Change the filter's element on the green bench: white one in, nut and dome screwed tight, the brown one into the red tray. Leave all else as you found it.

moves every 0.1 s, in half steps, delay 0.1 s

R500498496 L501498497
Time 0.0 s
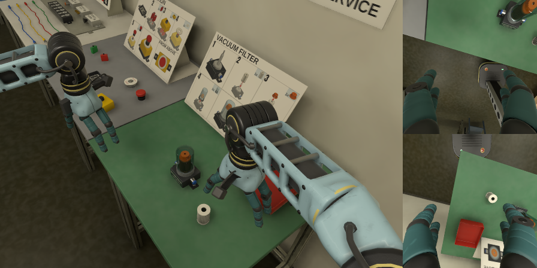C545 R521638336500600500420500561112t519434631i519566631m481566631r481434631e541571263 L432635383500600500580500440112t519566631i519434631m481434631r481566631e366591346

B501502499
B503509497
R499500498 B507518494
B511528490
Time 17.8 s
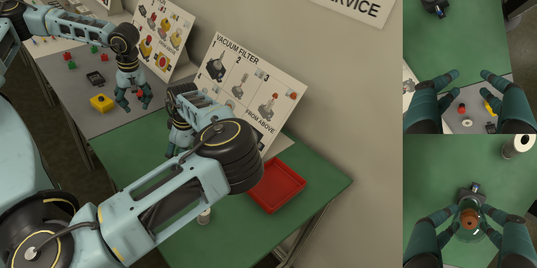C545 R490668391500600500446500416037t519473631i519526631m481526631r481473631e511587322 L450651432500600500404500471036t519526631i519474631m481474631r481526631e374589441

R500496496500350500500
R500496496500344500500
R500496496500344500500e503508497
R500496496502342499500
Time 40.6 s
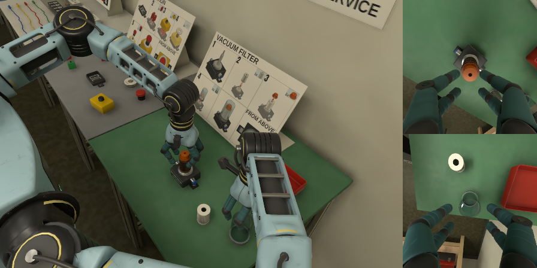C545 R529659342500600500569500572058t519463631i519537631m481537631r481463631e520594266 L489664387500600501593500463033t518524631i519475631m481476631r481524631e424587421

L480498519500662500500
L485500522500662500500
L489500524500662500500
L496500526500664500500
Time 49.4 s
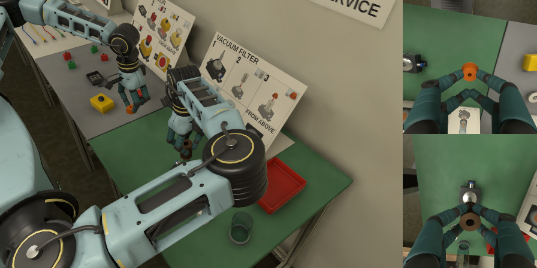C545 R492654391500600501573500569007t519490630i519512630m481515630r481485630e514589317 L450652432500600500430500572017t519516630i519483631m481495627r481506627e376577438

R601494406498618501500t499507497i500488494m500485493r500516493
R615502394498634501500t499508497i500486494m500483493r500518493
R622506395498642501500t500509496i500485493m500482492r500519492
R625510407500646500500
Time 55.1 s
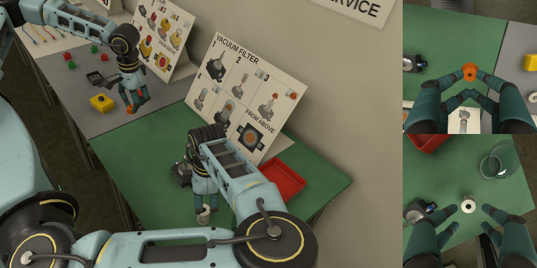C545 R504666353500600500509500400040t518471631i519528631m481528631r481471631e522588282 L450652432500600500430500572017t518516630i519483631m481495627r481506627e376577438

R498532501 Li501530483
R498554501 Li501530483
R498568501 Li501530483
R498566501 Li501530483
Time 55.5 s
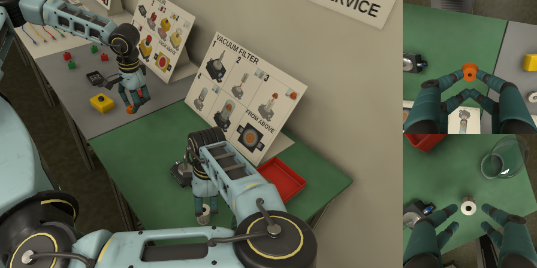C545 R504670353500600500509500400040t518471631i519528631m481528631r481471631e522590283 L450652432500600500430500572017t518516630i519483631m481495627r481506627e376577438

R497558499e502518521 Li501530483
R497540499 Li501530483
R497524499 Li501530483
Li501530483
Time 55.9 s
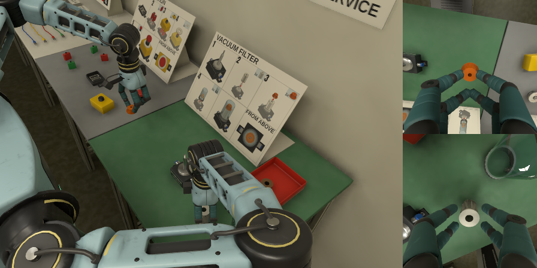C545 R504679353500600500509500400040t518471631i519528631m481528631r481471631e522593286 L450652432500600500430500572017t518516630i519483631m481495627r481506627e376577438

Li501530483
Li501530483
R499498498 Li501530483
Li501530483
Li501530483
Rt500506500i500494500m500495500r500506500 Li501531483
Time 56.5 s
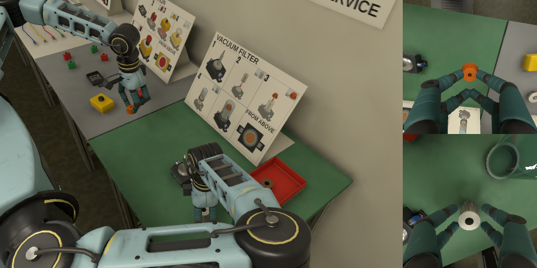C545 R504681353500600500509500400040t518471631i519528631m481528631r481471631e522593286 L450652432500600500430500572017t518516630i519483631m481495627r481506627e376577438

Rt500512500i500488500m500489500r500512500 Li502531483
Rt500512500i500488500m500489500r500512500 Li502530483
Rt500512500i500488500m500489500r500512500 Li502530483
Rt500506500i500494500m500496500r500505500 Li502530483
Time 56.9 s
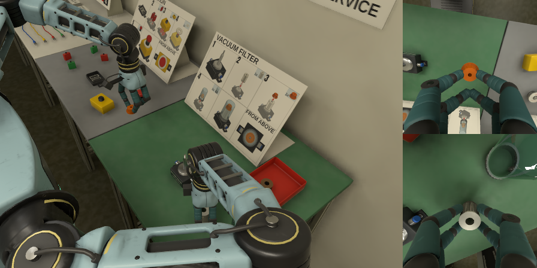C545 R504681353500600500509500400019t518482631i519518631m481519631r481481631e522593286 L450652432500600500430500572017t518516630i519483631m481495627r481506627e376577438

Rt500502500i500495500r500505500 Li502530483
Rt500504498i500493497m500493498r500506498 Li502531483
Rt500509495i500485493m500486494r500514494 Li502531483
R499496498t500513494i500480490m500480491r500518491 Li502530483
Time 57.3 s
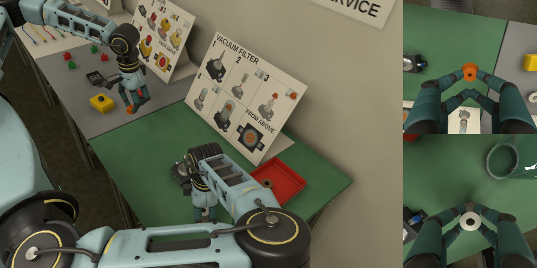C545 R504681353500600500509500400013t518485631i519515632m481517631r481485631e522593286 L450652432500600500430500572017t518516630i519483631m481495627r481506627e376577438

R499472498i500482491 Li502530483
R499440498i500483492 Li502530483
R499402498m500483493r500517492 Li502531483
R498376501 Li502531483
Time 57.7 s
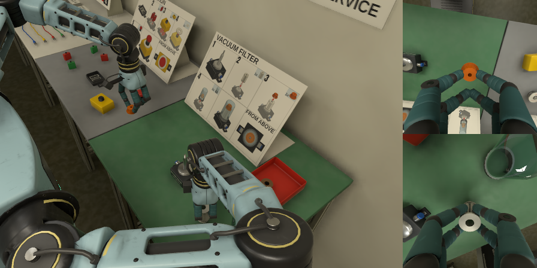C545 R504676353500600500509500400006t519489629i519512630m481515630r481486630e522592285 L450652432500600500430500572017t518516630i519483631m481495627r481506627e376577438

R493368514 Li502530483
R486374532 Li502530483
R473406568e488454564 Li502530483
R463440601e484464605 Li502531483
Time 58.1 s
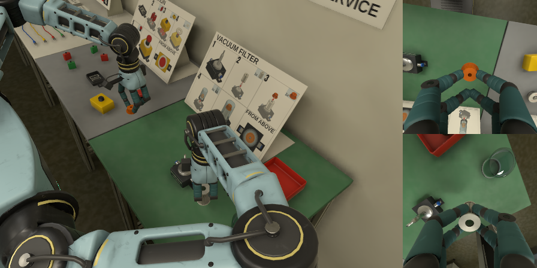C545 R503656356501600501509500400004t519491629i519511629m481515630r481486630e521585283 L450652431500600500430500572017t518516630i519483631m481495627r481506627e376577438

R452472627e477478634 Li502531483
R449488640t499505498i500487494m500485494r500516493e468492644 Li502530483
R447498636t499506497i500485493m500484493r500518492 L497498499i502530483
R451502624 Li502530483
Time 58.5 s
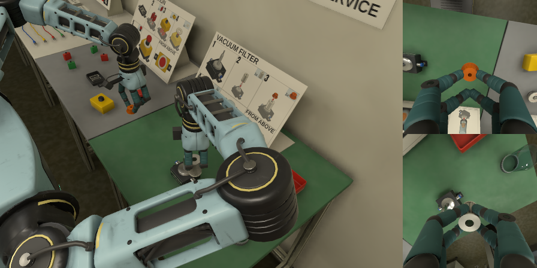C545 R497651375500600499509499400004t519491629i519511629m481515630r481486631e518581301 L450652432500600500430500572017t518516630i519483631m481495627r481506627e376577438

R460508594 Li502531483
R473512564 Li502531483
R486512534 Li502530483
Li502530483
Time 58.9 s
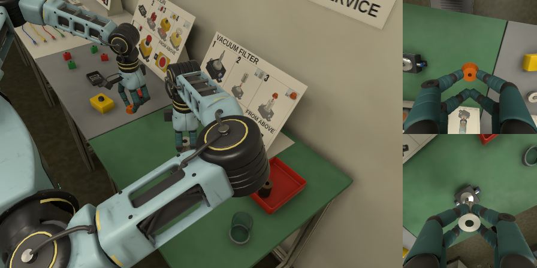C545 R491652390500600499509499400003t519491628i519510629m481514630r481486631e512582317 L450652432500600500430500572017t518516630i519483631m481495627r481506627e376577438

Li502530483
Rt499504498i500489495m500487494r500515493 Li502531483
Rt499503499i500492497m500489496r500512495 Li502531483
Li502531483
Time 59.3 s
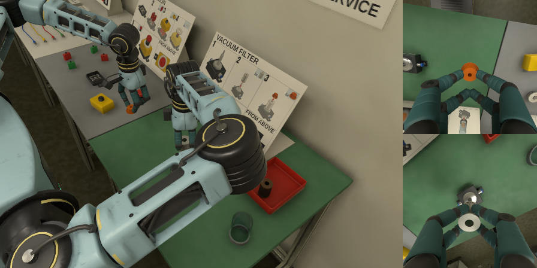C545 R491653392500600500509500400003t519491628i519510629m481514630r481485631e511583319 L450652432500600500430500572017t518516630i519483631m481495627r481506627e376577438

R498500496 Li502530483
R498508496t499503499 Li502530483
R498516496 Li502530483
R500526496 Li502531483
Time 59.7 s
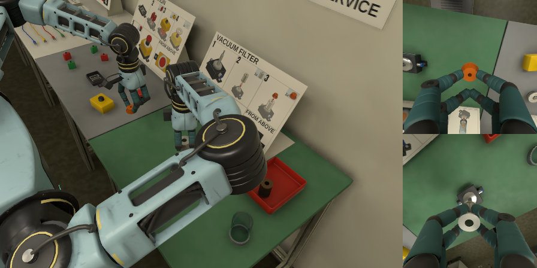C545 R491654392500600500509500400003t519491629i519510629m481514630r481485631e511583319 L450652432500600500430500572017t518516630i519483631m481495627r481506627e376577438

R500532496 Li502531483
R501538497 Li502531483
R499542498 Li502531483
R499544498 Li502531483
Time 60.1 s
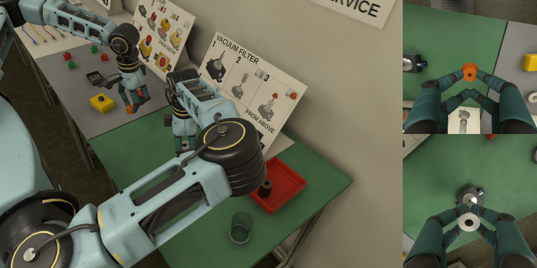C545 R491659392500600500509500400003t519490629i519510629m481514630r481485631e511585320 L450652432500600500430500572017t518517630i519483631m481495627r481506627e376577438

R498546496 Li502530483
R501546497 Lt500482493i502530483
R500546496 Li502531483
R499538498 Li502531483
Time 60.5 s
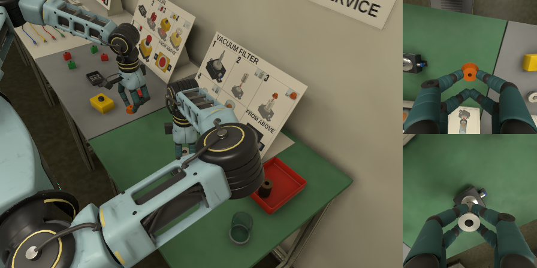C545 R491665392500600500509500400004t519490629i519510630m481514630r481485631e512589321 L450652432500600500430500572017t518517630i519483631m481495627r481506627e376577438

R499530498 Lt500481492i502530483
Li502530483
Li502530483
R499502498 Li502530484
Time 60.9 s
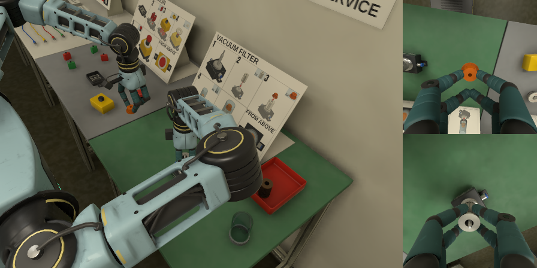C545 R491671391500600500509500400005t520490629i519511630m481515630r481485631e512592322 L450652432500600500430500572017t518517631i519484631m481495627r481506627e376577438

Li502530484
Rt499505498i500488495m500487495r500515494 Li502530484
Rr500516494 Li502530484
Li502530484m500515491
Rt499501499i500493497m500491497r500511496 Li502530484
Rt499494501i500503500m500500499r500501499 Li502530484
Rt499489502i500510501m500506501r500494500 Li502530484
Rt499488502i500511501m500507501r500493500 Li502530484
Rt499489502i500511501m500507501r500493500 Li502530484
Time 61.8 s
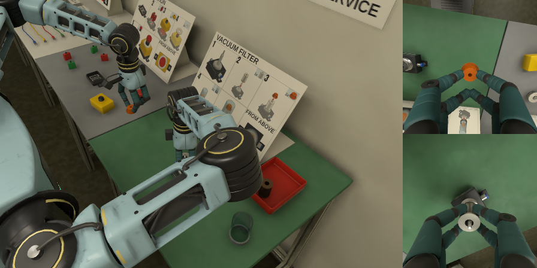C545 R491671391500600500509500400008t520488629i519512630m481515630r481484631e512592322 L450652432500600500430500572017t518517631i519484631m481495627r481506627e376577438

Rt499495501i500505501r500496501 Li502530484
Rt500499500i500501500m500501500r500499500 Li502530484
R498494496t500495500i500506500m500506500r500494500 Li502530484
R498468496501500502500m500506500 Li502530484
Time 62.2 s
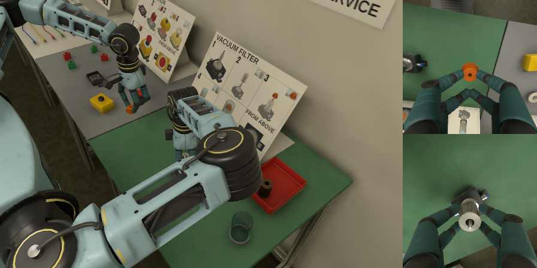C545 R491671392500600500509500400030t518477631i519523631m481522631r481477631e512592322 L450652432500600500430500572017t518517631i519484631m481495627r481506627e376577438

R500440496m500506500 Li502530484
R506422489501494502500t500487500i500513500m500514500r500487500 Li502530484
R514424477500484500500t500489500r500488500 L504498494i502530484
R535446450500456500500e522472445 L523500477500502500500i502530484
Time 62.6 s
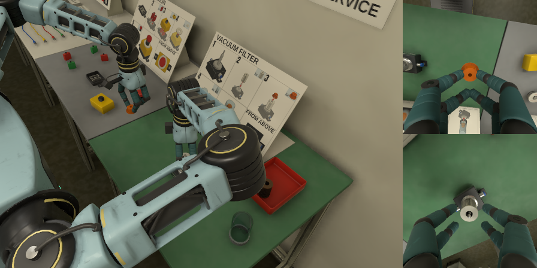C545 R491663391500600501511501401048t518467632i519532631m481532631r481468631e512589320 L450652432500600500430500572017t518517631i519484631m481495627r481506627e376577438

R559470420500430500500 L548504455500504500500i502530484
R582490391500404500500 L580508428500506500500i502530484
R595500372500388500500 L606510407500506500500i502530484
R602504362498380501500 L623512391500508500500i502530484
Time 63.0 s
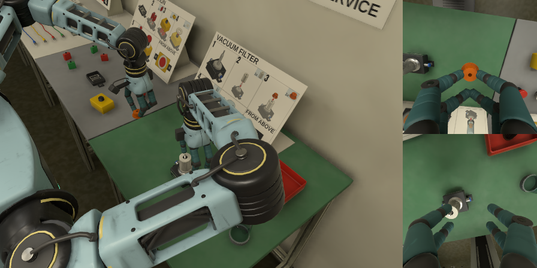C545 R500658379500600501546501411061t518461631i519538631m481539631r481461631e517585308 L458653425500600500432500573017t518517631i519484631m481495627r481506627e383576437

R603506360497376499500 L629512384500508500500i502530484
R601504361497376499500e510522356 L630514381499508498500i502530484
R596504365497380499500e498520364 L629514384499508498500i502530484
R584504381497394499500e491518382 L614516395498508496500i502530484
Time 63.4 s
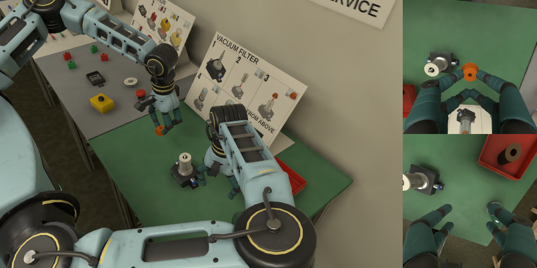C545 R517658358499600501591501459061t518461631i519538631m481539631r481461631e522588285 L478655408499600500435499576017t518517631i519484631m481495627r481505627e406577431

R568504401497412499500e487516410 L597518411i502530484
R547502432497440499500 L565524439500504496500i502530484
R528502460497462499500 L536530467i502530484r500485491
R512500482 L513524486i502530484
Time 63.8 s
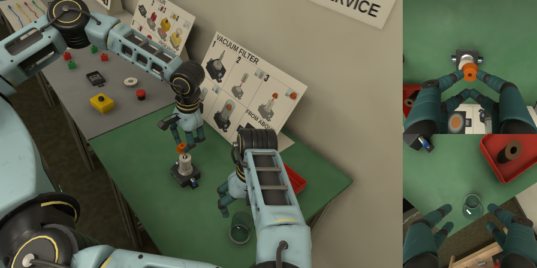C545 R528659343499600501600501503061t518461631i519538631m481539631r481461631e520591269 L493658395499600500437499578017t518517631i519484631m481495627r481506627e423581420

Li502530484
R498498496 Li502530484
Li502530484
L497500499i502530484
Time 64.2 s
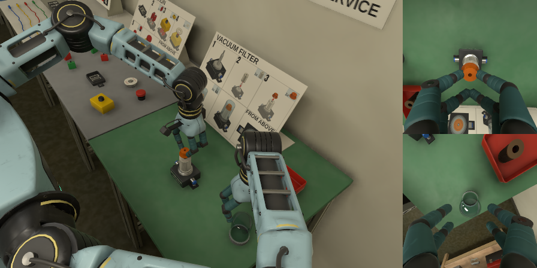C545 R529659342500600500600500509061t518461631i519538631m481539631r481461631e520592267 L494660394500600500437500578017t518517631i519484631m481495627r481506627e425583418

Li502530484
L496500502i502530484
Li502530484
R496498502 L495500504i502530484
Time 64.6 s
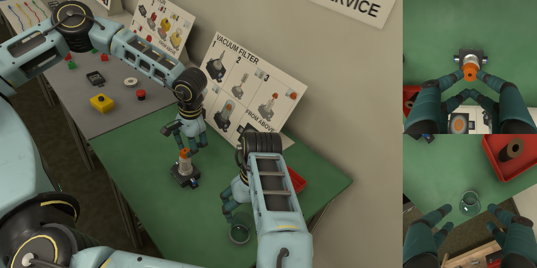C545 R529659341500600500600500509061t518461631i519538631m481539631r481461631e520592266 L494660394500600500437500578017t518517631i519484631m481495627r481506627e425583418

R494498502 L495500504i502530484
L495500504i502530484
Li502530484
R496498502 Li502530484
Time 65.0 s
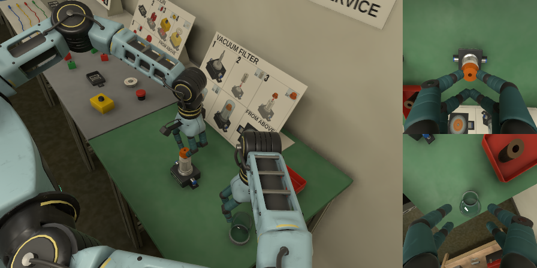C545 R529659342500600500600500509061t518461631i519538631m481539631r481461631e520591267 L494661394500600500437500578017t518517631i519484631m481495627r481506627e425583419

Li502530484
L496498500i502530484
Li502530484
Li502530484
L497504499i502530484
L497508499i502530484
L497512499i502530484
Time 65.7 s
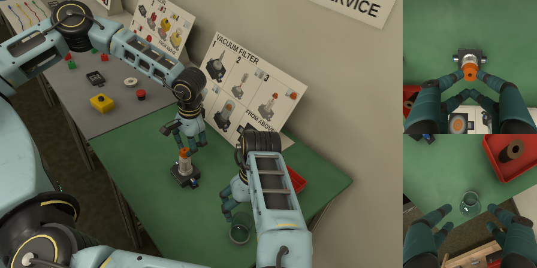C545 R528659342500600500600500509061t518461631i519538631m481539631r481461631e520591267 L494661394500600500437500578017t518517631i519484631m481495627r481506627e425583419

L497512499i502530484
L496512500i502530484
L496512500i502530484
L496512500i502530484
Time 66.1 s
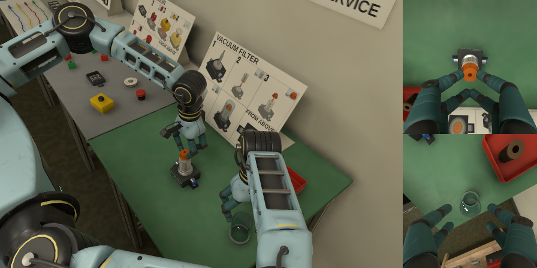C545 R529659342500600500600500509061t518461631i519538631m481539631r481461631e520591267 L494663394500600500437500578017t518517631i519484631m481495627r481506627e425584419

L496512500i502530484
Li502530484
L496498500i502530484m500516491
Li502530484
Li502530484
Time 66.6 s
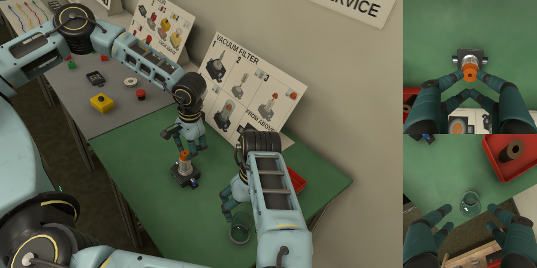C545 R528659342500600500600500509061t518461631i519538631m481539631r481461631e520591267 L494664394500600500437500578017t518517631i519484631m481495627r481506627e425584419

Li502530484
Li502530484
Li502530484
R497500499 L496500500500504500500i502530484
R497522499 L497500497498522501500i502530484
R497548499 L499500494498546501500i502530484
R497572497 L501502487498584501500i502530484
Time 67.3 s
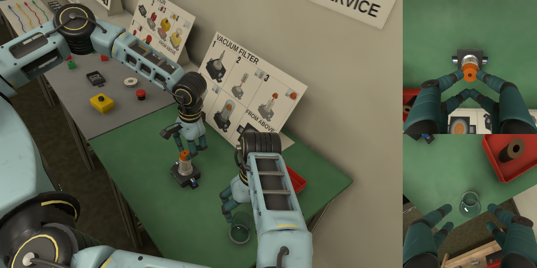C545 R529661342500600500600500509061t518461631i519538631m481539631r481461631e520592267 L494664394500600500441500581017t518517631i519483631m481495627r481506627e425584419

R498582496 L501500482500616500500i502530484
R498576496 L499500477500638500500i502530484
R498562496 L494500476499648498500i501530484
R497540499 L490500476499652498500i501529484
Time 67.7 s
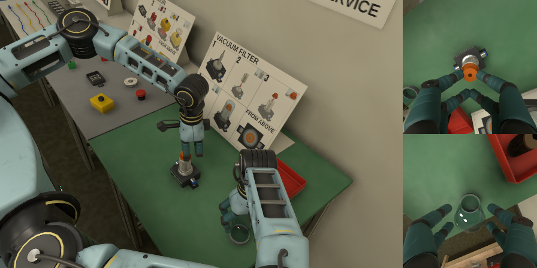C545 R529673341499600499600501509061t518461631i519538631m481539631r481461631e521595269 L495664392499600500497500600017t518517631i519484631m481495627r481506627e426587418

R496520500 L486500478499654498500i501529484
L481500480499654498500i501529484
L478500483500654500500i501530484
L475500487500654500500i501530484
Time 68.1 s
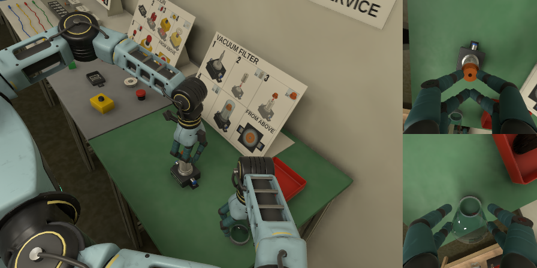C545 R529677341499600500600501509061t518461631i519538631m481539631r481461631e521597269 L494664388500600500564500577017t518517631i519484630m481495627r481506627e426589419

L473500492500654500500i501530484r500484491
L471500497499652498500i501529484e488504514
L470500502499652498500i501529484e484506518
L473500507500652500500i501529484e482508519
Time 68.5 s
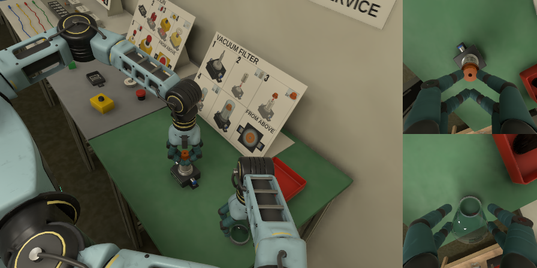C545 R529677341500600500600500509061t518461631i519538631m481539631r481461631e521597269 L491664387500600500600500505017t518517631i519484630m481495627r481506627e424591421

L474500511500652500500i501529484e484512518
L477500517500652500500i501529484e482512519
L480500519500652500500i501529484e485508515
R497498499 L485500522500652500500i501529484
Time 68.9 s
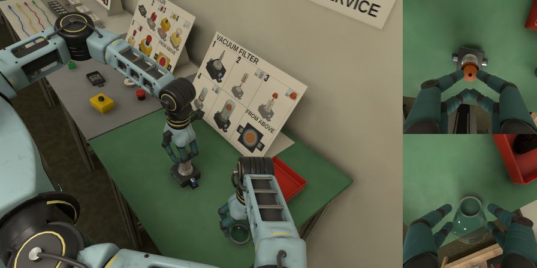C545 R529677341500600500600500509061t518461631i519538631m481539631r481461631e521597269 L487664388500600500564500423017t518517631i519484630m481495627r481506627e421592424

L491500524500652500500i501529484
L495500524500652500500i501530484
L500500524500652500500i501530484
L505500522500652500500i501530484
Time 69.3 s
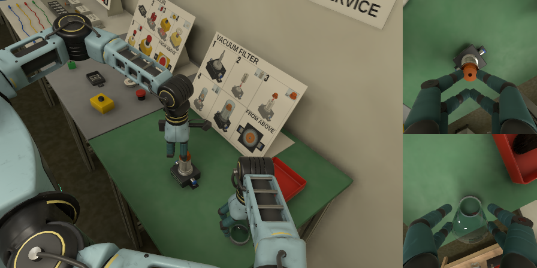C545 R529677341500600500600500509061t518461631i519538631m481539631r481461631e521597269 L486664392500600500497500400017t518517631i519484630m481495627r481506627e419593427

L509500520500652500500i501529484
L513500516500652500500i501529484
L516500513500652500500i501530484
L518500507499652498500i501530484
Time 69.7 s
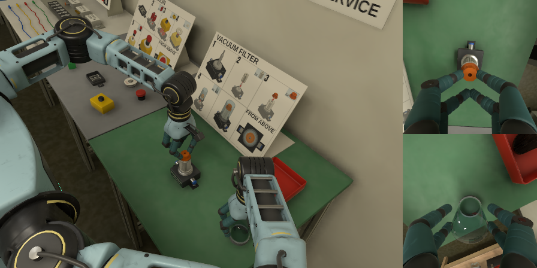C545 R529677341500600500600500509061t518461631i519538631m481539631r481461631e521597269 L488664395500600500419499442017t518517631i519483630m481495627r481506627e419596427

L519500503499648498500t500485494i501525488m500513493r500487493
L513500501499610498500t500494498i500510497m500505498r500495498
L504500500500556500500t500501500i500499500m500499500r500501500
L493500499500480500500t500503500i500497500m500497500r500503500e498496501
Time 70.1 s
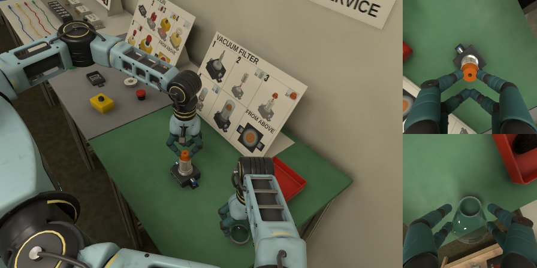C545 R529677341500600500600500509061t518461631i519538631m481539631r481461631e521597269 L491664396500600499401500510019t518517631i519483631m481494627r481506627e421598426

L482500499500416500500t500505500i500496500m500495500r500505500
L476500495502372499500t500508500i500493500m500488502r500512502
L473500494500352500500t500505500m500486503r500513503
L476498489500344500500i500497500m500488503r500512503e493488505
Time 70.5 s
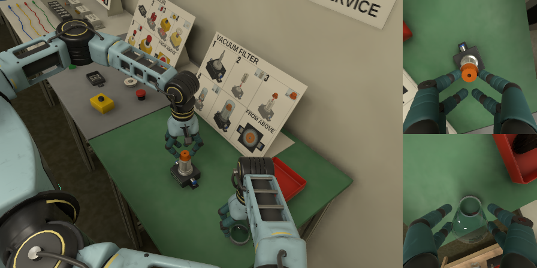C545 R529677341500600500600500509061t518461631i519538631m481539631r481461631e521597269 L489664396500600500405500470030t518523631i519477631m481487628r481513628e420597426

L480498485500342500500m500492502r500508502e494486502
L482498479501340502500m500495501e499486498
L486498478501340502500r500503501e506486493
L492498475500340500500
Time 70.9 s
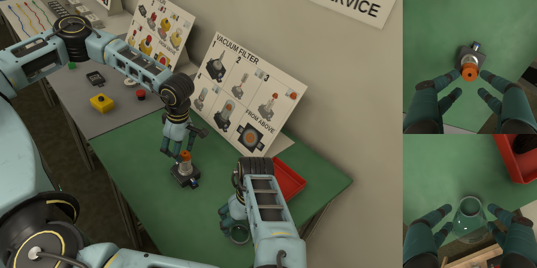C545 R529677341500600500600500509061t518461631i519538631m481539631r481461631e521597269 L486664393500600500460500408034t518525631i519475631m481477631r481523630e419595427

L498498475500340500500
L502498475500340500500
L508498477500340500500
L514498481500342500500
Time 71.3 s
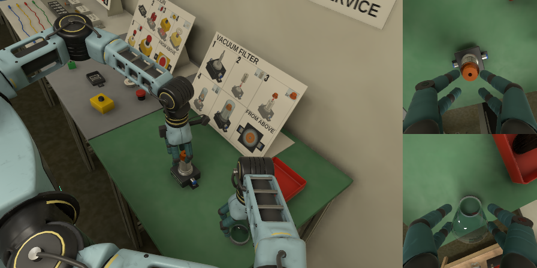C545 R529677341500600500600500509061t518461631i519538631m481539631r481461631e521597269 L486664389500600500544500410034t518525631i519475631m481476631r481524631e420593426

L517498484500342500500e523488477
L519498488500342500500
L521498493500340500500
L522498499500340500500
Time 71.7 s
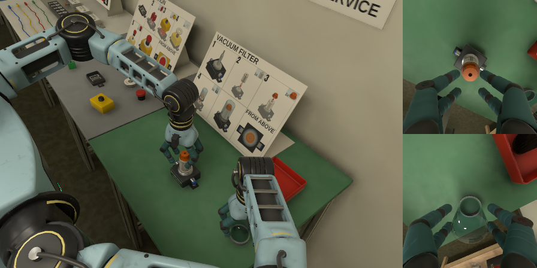C545 R529677341500600500600500509061t518461631i519538631m481539631r481461631e521597269 L489664387500600500597500475034t518525631i519475631m481476631r481524631e423591423

L522498506500340500500
L520498511500340500500
L517498514500340500500
L514498518500342500500
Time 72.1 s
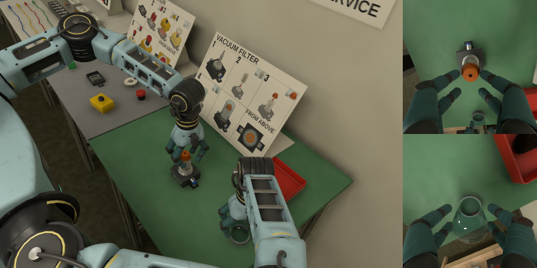C545 R529677341500600500600500509061t518461631i519538631m481539631r481461631e521597269 L493664388500600499582501558034t518525631i519475631m481476631r481524631e425590420

L509498520500346500500t500496500i500505500m500504500r500496500
L505498517500382500500i500504500m500503500r500497500
L501498513500424500500t500493498i500512497m500511497r500488497
L498498505500464500500t500496500i500505500m500504500r500495500
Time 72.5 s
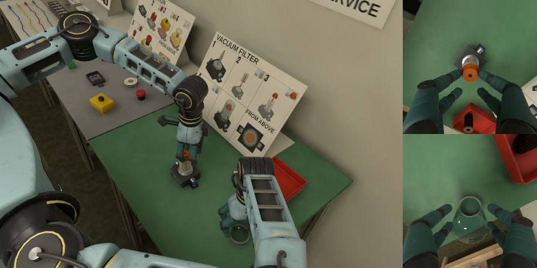C545 R529677341500600500600500509061t518461631i519538631m481539631r481461631e521597269 L495664391500600499519501598027t518521631i519479631m481479631r481521631e426589419

Lt500497501i500504501m500503501
Lt500503502i500498501m500501502r500498502
Lt500503500m500503501r500498501
L498500501t500494498i500509497m500507498r500493498
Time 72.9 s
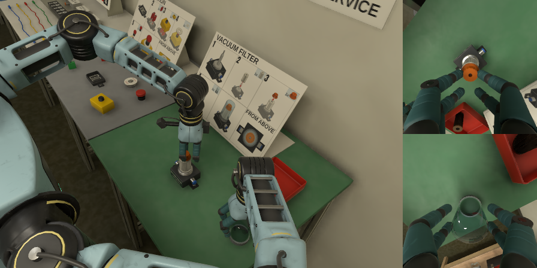C545 R529677341500600500600500509061t518461631i519538631m481539631r481461631e521597269 L495664391500600499509501600023t518520631i519481632m481483631r481516631e426588419

Lt500484494i500523491m500519491r500481491
Lt500477491i500532484m500527485r500472484
Rt500505500i500495500m500495500r500505500 L497498499500504500500i500532483m500524486
Rt500512500i500488500m500488500r500512500 L495498493500544500500t500480491m500519489r500481489e503500497
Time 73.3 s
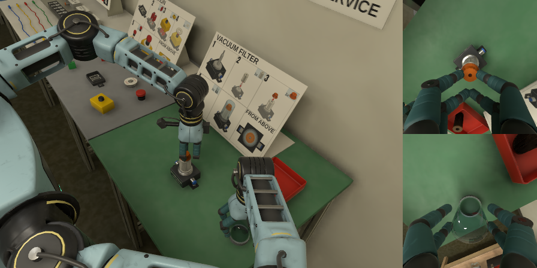C545 R529677341500600500600500509061t518461631i519538631m481539631r481461631e521597269 L495664391500600499509501600018t518517630i519483631m481494627r481505627e426589419

Ri500488500m500488500r500512500 L490498487500592500500i500532483e502504499
Rt500511500i500488500m500488500r500512500 L486498482500632500500e499508503
Rt500504499i500495499m500495499r500505499 L481498480499652498500e498508505
Rt500507498i500489498m500490498r500510498 L478498483499658498500
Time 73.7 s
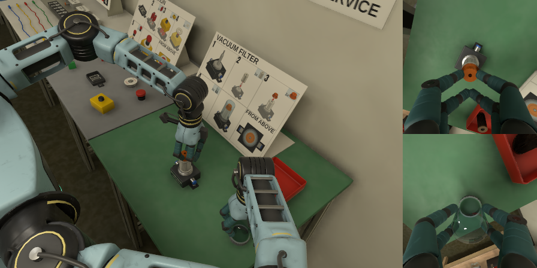C545 R529677341500600500600500509041t519472632i519529631m481529631r481472631e521597269 L494664389499600499553501585017t518517630i519484631m481494627r481505627e426589419

Rt500509497i500486496m500487496r500512497 L475498487499662498500
L473498492499662498500
L472500497500662500500
L471500504500662500500
